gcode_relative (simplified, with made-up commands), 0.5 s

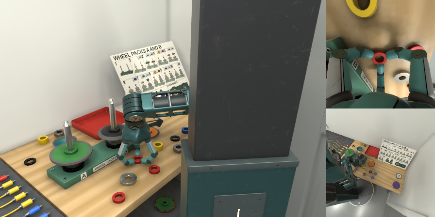R 142 230 0, 0 0 -100, -100 -3 0, 30, tips 0 -26 136, 19 11 136, -19 11 136. Base. Camera -628 198 541, 91 -6 -41, -7 -100 -1

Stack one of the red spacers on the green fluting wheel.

G91 G1 X-4.6 Y1.4 Z64.4 A0.1 B0.0 C4.4 S15.4
